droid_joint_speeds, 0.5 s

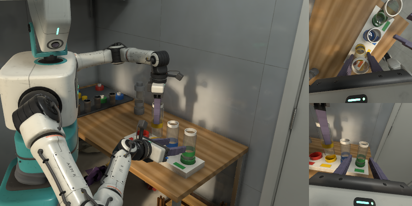R joints 37 54 -68 133 -6 -43 -115, 488 -64 979, 79 53 -31, 56 -83 0, 68. L joints 92 32 -83 97 -87 98 48, 464 126 1004, 0 0 -100, -31 -95 0, 51. Torso joints 385. Camera 187 -981 1547, 21 90 -38, 98 -22 4

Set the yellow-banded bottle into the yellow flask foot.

[0.00, 0.00, 0.00, 0.00, 0.00, 0.00, 0.00, 0.47, -0.10, 0.01, -0.05, 0.02, -0.09, -0.09, 0.00, 0.70, 0.000]
